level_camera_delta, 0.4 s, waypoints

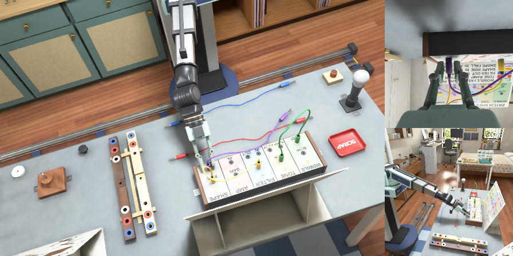R -94 1026 537, 21 60 -77, 96 1 26, 22. Base. Camera 1903, -12 83 55, 99 14 0

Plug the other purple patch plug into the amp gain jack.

R513474562534500468500 B500500500
